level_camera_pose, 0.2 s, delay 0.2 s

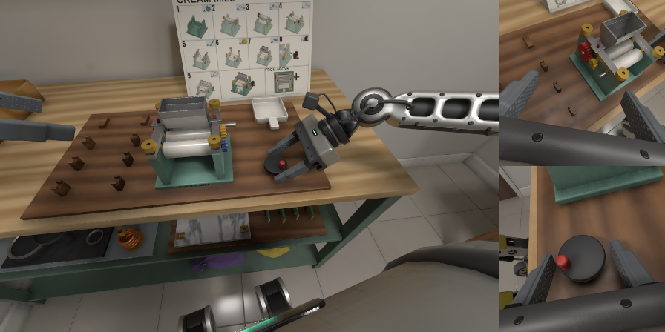R 64 337 289, -76 64 -9, -12 0 99, 69. L -294 168 232, 45 64 62, 81 0 -59, 102. Base. Head -19 50. Camera 1167, 0 77 64, 100 0 0
R516584322424564491488500599069 L426542308545564562581500441102 B500500500 E500500

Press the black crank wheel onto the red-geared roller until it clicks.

R516584322424564491488500599042 L427543309545564562581500441102 E501500
